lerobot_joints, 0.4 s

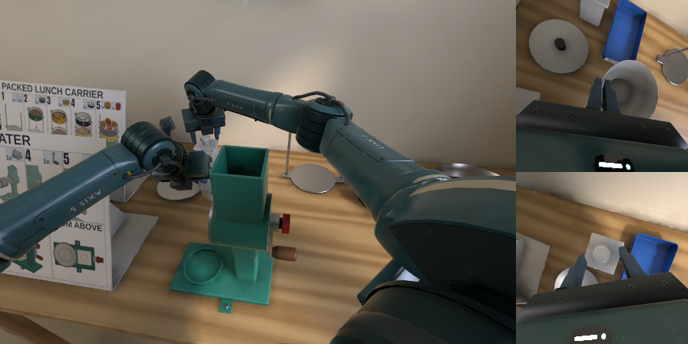R joints 83 29 -79 54 -117 72 41, 704 -286 105, 44 -12 -89, -26 -97 0, 60. L joints 77 -3 -79 75 -121 65 -139, 522 -185 109, 37 -46 -81, -63 -76 14, 5. Torso joints 413. Base. Head -36 39. Camera 99 -51 472, 63 -46 -63, -59 -81 0
{"right_j1.pos": 83.3, "right_j2.pos": 29.1, "right_j3.pos": -79.0, "right_j4.pos": 53.6, "right_j5.pos": -117.1, "right_j6.pos": 71.6, "right_j7.pos": 41.3, "right_grip.pos": 54, "left_j1.pos": 77.4, "left_j2.pos": -3.0, "left_j3.pos": -79.2, "left_j4.pos": 74.8, "left_j5.pos": -120.9, "left_j6.pos": 65.0, "left_j7.pos": -138.8, "left_grip.pos": 5, "t1.pos": 412.7, "forward.pos": 0.0, "left.pos": 0.0, "turn_left.pos": 0.0, "pan.pos": -36.1, "tilt.pos": 39.0}

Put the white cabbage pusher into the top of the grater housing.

{"right_j1.pos": 82.4, "right_j2.pos": 27.8, "right_j3.pos": -79.1, "right_j4.pos": 50.6, "right_j5.pos": -117.2, "right_j6.pos": 69.8, "right_j7.pos": 40.1, "right_grip.pos": 54, "left_j1.pos": 77.3, "left_j2.pos": -2.9, "left_j3.pos": -79.1, "left_j4.pos": 74.8, "left_j5.pos": -120.8, "left_j6.pos": 64.9, "left_j7.pos": -138.8, "left_grip.pos": 0, "t1.pos": 412.7, "forward.pos": -0.1, "left.pos": 0.1, "turn_left.pos": 0.0, "pan.pos": -36.0, "tilt.pos": 39.0}
